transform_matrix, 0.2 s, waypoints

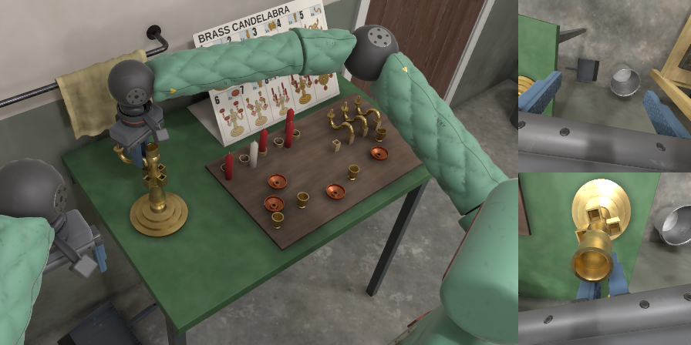R 774 194 175, 2 0 -100, -32 95 -1, 11. L 499 470 301, 0 0 -100, 0 100 0, 110. Base. Camera 21 532 1019, 50 -46 -74, -62 -79 7
right matrix: -0.948 -0.317 0.017 0.774 -0.317 0.948 -0.001 0.194 -0.016 -0.007 -1.000 0.175; gripper: 0.011
left matrix: -1.000 0.000 -0.002 0.499 0.000 1.000 -0.001 0.470 0.002 -0.001 -1.000 0.301; gripper: 0.110
base: 0.000 0.000 0.000

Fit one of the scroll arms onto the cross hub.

right matrix: -0.948 -0.317 0.017 0.773 -0.317 0.948 -0.002 0.194 -0.015 -0.008 -1.000 0.175; gripper: 0.026
left matrix: -1.000 0.000 -0.001 0.499 0.000 1.000 -0.002 0.470 0.001 -0.002 -1.000 0.301
